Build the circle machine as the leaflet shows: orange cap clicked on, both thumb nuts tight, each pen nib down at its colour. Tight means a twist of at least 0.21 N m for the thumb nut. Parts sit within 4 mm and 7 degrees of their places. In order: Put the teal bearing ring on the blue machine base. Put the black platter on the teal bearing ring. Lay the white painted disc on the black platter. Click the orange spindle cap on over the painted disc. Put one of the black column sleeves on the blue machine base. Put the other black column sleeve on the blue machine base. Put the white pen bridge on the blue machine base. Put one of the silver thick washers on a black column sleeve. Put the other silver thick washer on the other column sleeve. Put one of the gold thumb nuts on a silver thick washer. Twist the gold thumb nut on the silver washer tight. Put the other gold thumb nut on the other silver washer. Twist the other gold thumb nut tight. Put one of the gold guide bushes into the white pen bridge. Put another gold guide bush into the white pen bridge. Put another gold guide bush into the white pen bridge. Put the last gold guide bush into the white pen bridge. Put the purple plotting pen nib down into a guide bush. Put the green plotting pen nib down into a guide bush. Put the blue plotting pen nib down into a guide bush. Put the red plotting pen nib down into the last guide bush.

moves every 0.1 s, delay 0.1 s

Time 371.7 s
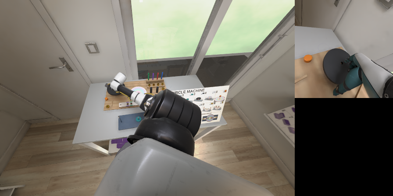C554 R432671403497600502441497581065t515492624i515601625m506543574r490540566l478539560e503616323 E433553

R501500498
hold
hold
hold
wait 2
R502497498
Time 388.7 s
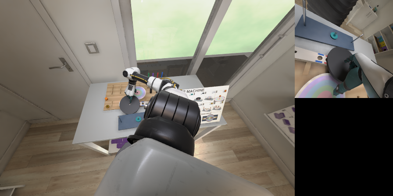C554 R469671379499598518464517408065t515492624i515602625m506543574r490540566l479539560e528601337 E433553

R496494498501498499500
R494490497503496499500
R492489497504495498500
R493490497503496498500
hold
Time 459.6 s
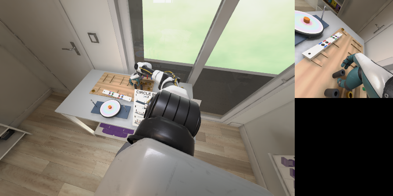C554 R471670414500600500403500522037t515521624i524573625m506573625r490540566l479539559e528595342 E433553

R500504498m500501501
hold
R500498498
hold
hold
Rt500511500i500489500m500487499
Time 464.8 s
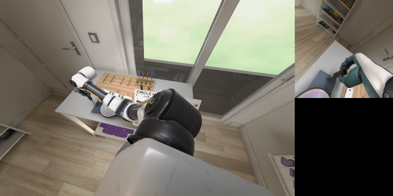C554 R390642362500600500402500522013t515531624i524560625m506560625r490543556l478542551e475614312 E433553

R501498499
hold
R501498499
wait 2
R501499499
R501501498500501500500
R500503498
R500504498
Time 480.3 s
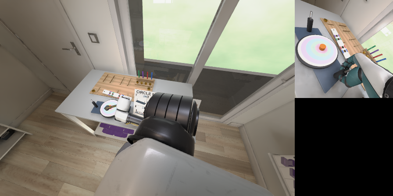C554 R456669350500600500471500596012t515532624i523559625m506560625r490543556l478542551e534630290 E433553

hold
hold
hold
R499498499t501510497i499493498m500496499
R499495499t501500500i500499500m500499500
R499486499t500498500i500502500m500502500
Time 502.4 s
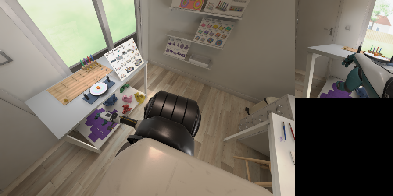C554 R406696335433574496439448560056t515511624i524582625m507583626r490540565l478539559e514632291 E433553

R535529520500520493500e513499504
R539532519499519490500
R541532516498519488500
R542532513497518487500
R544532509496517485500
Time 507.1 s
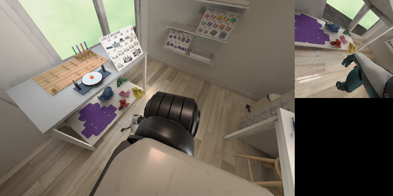C555 R473738338500600500471500596056t515511624i524582625m507583626r490540565l478539559e531629293 E433553

R500521499e500523501
R500520499e501523501
R500520500e501523502
R500523500e499524502
R500522500e499524502
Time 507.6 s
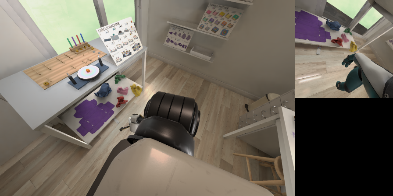C556 R477738336500600500471500596056t515511624i524582625m507583626r490540565l478539559e536628292 E433553

R500522499500500499500e500523501
R500521499e501523501
R501524499e499524501
R501523499e500524502
R500522499e500523502
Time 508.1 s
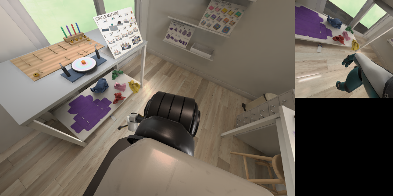C556 R482737334501600500471501596056t515511624i524582625m507583626r490540565l478539559e541627290 E433553

R500521500e501523502
R500521500e501523502
R500523500e500524502
R500523499e501524502
R501523499e501524502
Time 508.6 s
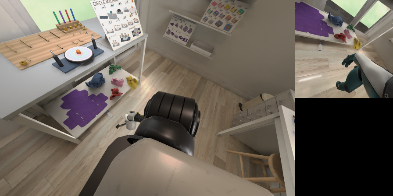C557 R489735331501600500471501596056t515511624i524582625m507583626r490540565l478539559e547626288 E433553

R501523499e501524502
R501523499e500524502
R500522500e501524503
R500523500e501524503
R500522500e501525503
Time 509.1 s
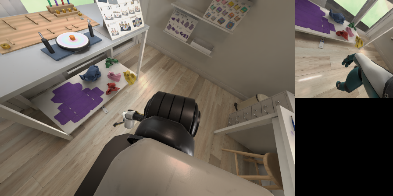C557 R496733329501600500471501596056t515511624i524582625m507583626r490540565l478539559e554625286 E433553

R500523499e501525502
R500522499e501525503
R500522499e501524503
R500521500e501523503
R500521500e501523504
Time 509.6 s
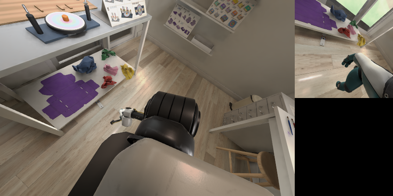C557 R505729325501600499472501596056t515511624i524582625m507583626r490540565l478539559e564620283 E433553

R499521500e501524504
R499520500e502524504
R499518500e503523505
R499515500e505521505
R499512500500500501500e504518505
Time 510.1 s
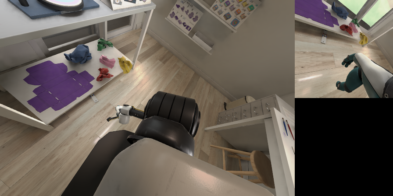C557 R513722321501600500474501596056t515511624i524582625m507583626r490540565l478539559e574615280 E433553

R498508501e502513504
R499505501e500508502
R499501500
hold
hold
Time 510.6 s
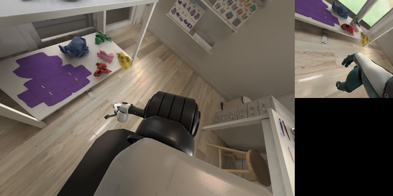C556 R515720321500600500474501597056t515511624i524582625m507583626r490540565l478539559e577614280 E433553

hold
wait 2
R502503499
R503511498e500510500
R505520497500500499500e501519502
R504526497e501526503
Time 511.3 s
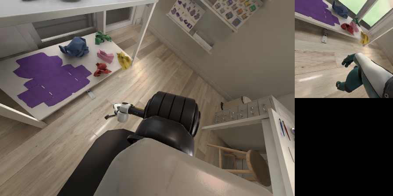C556 R519720319501600499474501597056t515511624i524582625m507583626r490540565l478539559e579613279 E433553

R500524500e500525505
R497519501e501523506
R496512502501500501500e502518506
R496503502
hold
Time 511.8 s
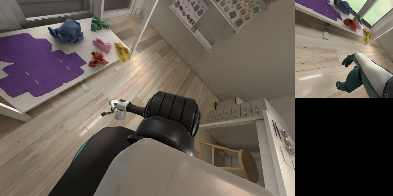C554 R527713315501600500476500597056t515511624i524582625m507583626r490540565l478539559e589607275 E433553

R500497500500500501500
hold
hold
hold
B504500500
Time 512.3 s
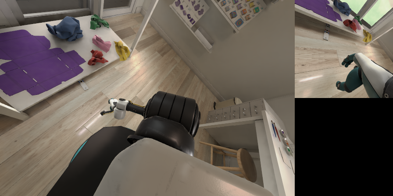C554 R527713316500600500476500597056t515511624i524582625m507583626r490540565l478539559e589607276 E433553

B511499499
B520497499
B528496500
B536495500
B542494499
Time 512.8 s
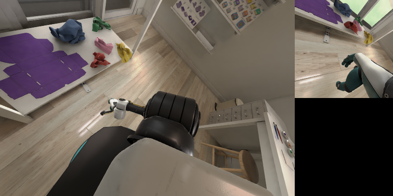C554 R526713316500600500476500597056t515511624i524582625m507583626r490540565l478539559e590607275 E433553

B548493499
B551493499
B553493499
B553493499
B551493499
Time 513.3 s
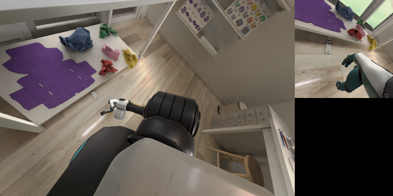C554 R527713315500600500476500597056t515511624i524582625m507583626r490540565l478539559e591607274 E433553

B549493499
B544493500
B538494500
B530496500
B522497499
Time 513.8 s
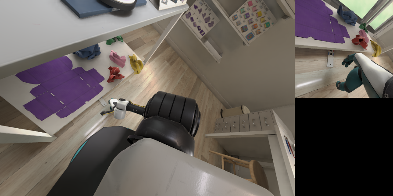C554 R527713315500600500476500597056t515511624i524582625m507583626r490540565l478539559e589607275 E433553

B512498500
hold
hold
hold
hold
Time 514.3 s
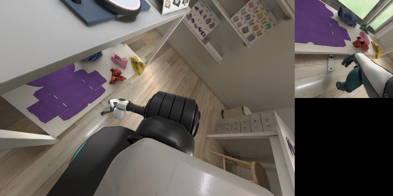C554 R527713316500600500476500597056t515511624i524582625m507583626r490540565l478539559e588607276 E433553

hold
hold
R499511502501500498500
R498523504501499496500
R497532505502499494500
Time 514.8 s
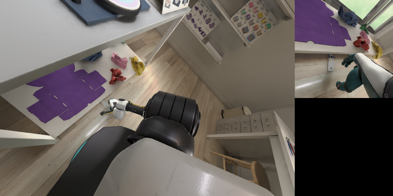C554 R526717316502600500476500597056t515511624i524582625m507583626r490540565l478539559e585610275 E433553

R497533505502498493500
R497531504502499494500
R496527503502499495500
R496524502502499495500
R496523502501499495500
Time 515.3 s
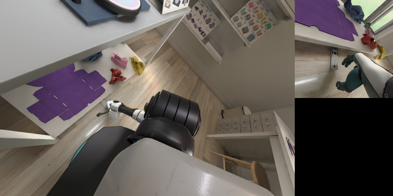C554 R525733318513599504474500596056t515511624i524582625m507583626r490540565l478539559e570618273 E433553

R497522502501499495500
R497519501501499496500
R498511500
hold
hold
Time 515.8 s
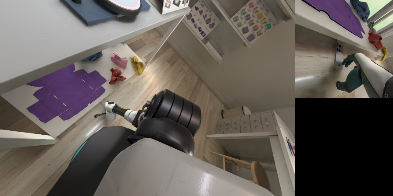C554 R524740319517598504473500596056t515511624i524582625m507583626r490540565l478539559e559622274 E433553

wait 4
R501498500
hold
R501498501
hold
hold
hold
R500499500
R500501500
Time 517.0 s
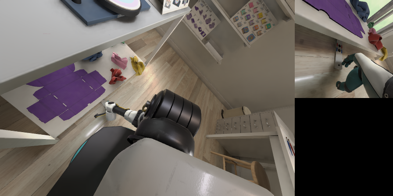C554 R525740319517598504473500596056t515511624i524582625m507583626r490540565l478539559e559622274 E433553

R500504499
R499505499
R499505500
R499504501
R501504500
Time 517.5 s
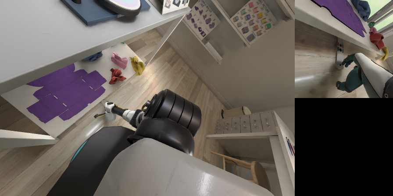C554 R524743319517598504473500596056t515511624i524582625m507583626r490540565l478539559e555623274 E433553

R500504500
R500503499
R499501500
R500500500
R501500500
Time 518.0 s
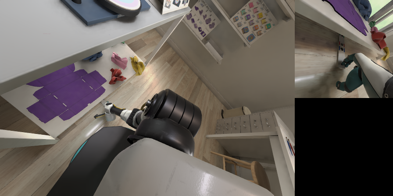C554 R524745319517598504473500596056t515511624i524582625m507583626r490540565l478539559e552623275 E433553

R501501499
hold
R500498500
hold
R500498500
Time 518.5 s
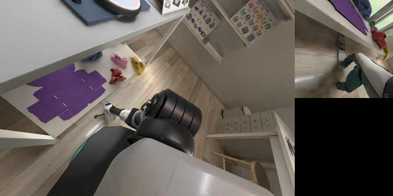C554 R524746319517598505473500596056t515511624i524582625m507583626r490540565l478539559e551623275 E433553

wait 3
R500499499i500501500
R500500499
hold
Ri501501500
hold
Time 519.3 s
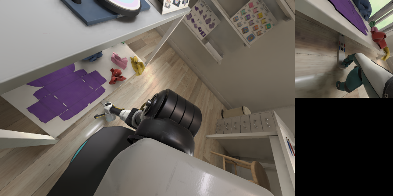C554 R524746319517598505473500596056t515511624i523582625m507583626r490540565l478539559e550623275 E433553

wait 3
B499499500
B499498500
B498497500
B498497500
B498497500
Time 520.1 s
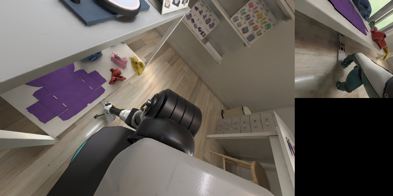C554 R524746319516599505473500596056t515511624i524582625m507583626r490540565l478539559e551623275 E433553

B497496500
R501500500 B497495500
Ri500501501 B497495500
B496494500
B495494500
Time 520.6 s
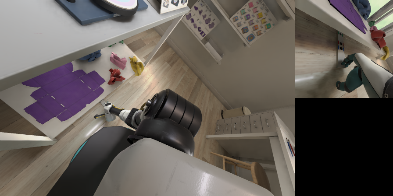C554 R524746319516599505472500596056t515511624i524582625m507583626r490540565l478539559e551623275 E433553

B495493500
B495493500
B495492500
Ri499499500 B495492500
B494491500
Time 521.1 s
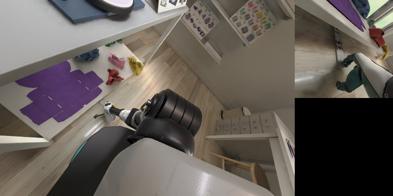C554 R524746319516599505472499596057t515511624i524584626m507583626r490540565l478539559e550623275 E433553

B494491500
B493490500
Ri500499499 B493490500
B493489500
B493489500
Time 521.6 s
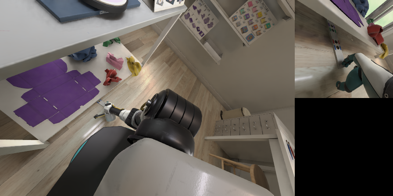C554 R524746319516599505472500596056t515511624i523583625m507583626r490540565l478539559e551623276 E433553

Ri500499500 B492489500
B492488500
Ri500500501 B492487500
B492487500
Rm499499500 B491488500
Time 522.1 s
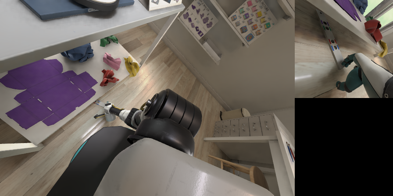C554 R524746319517599505473500596055t515511624i523581625m507583625r490540565l478539559e550623275 E433553

Ri500502500 B491487501
B491487501
B491486500
Ri500502500 B490486500
B490486500
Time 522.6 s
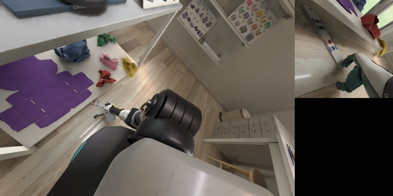C554 R524746319517598505473500596055t515511624i524581625m506582625r490540565l478539559e550623275 E433553

Rm501499500 B491486500
Ri500502500 B491486500
B490485500
B490485500
B490485500
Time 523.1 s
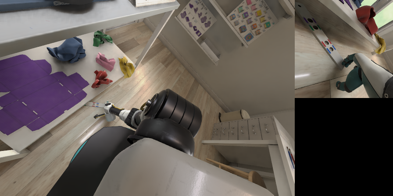C554 R524746319517598505473500596056t515511624i524582625m506582625r490540565l478539559e551623276 E433553

B490485500
B490485500
B490485500
B490485500
B490485500
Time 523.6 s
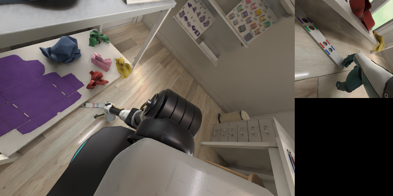C554 R524746319517598505472500596056t515511624i524582625m506582625r490540565l478539559e551623276 E433553

B490485500
B489485500
B490485501
B490485501
Rm500500501 B490485500
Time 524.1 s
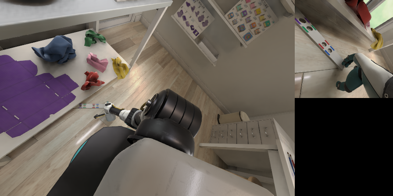C554 R524746319517598505472500596056t515511624i524583625m506582625r490540565l478539559e550623276 E433553

B490486500
B490486500
B491486500
Rm500501500 B491486500
B491486500
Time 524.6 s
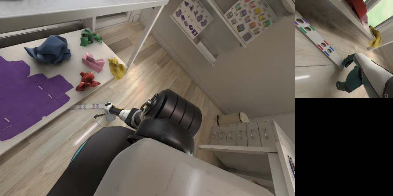C554 R524746319517598505472500596056t515511624i524583625m506582626r490540565l478539559e550623275 E433553

B491486500
B491487500
Ri500500501 B491487500
Rm500499500 B491488500
Ri500499500 B492488500
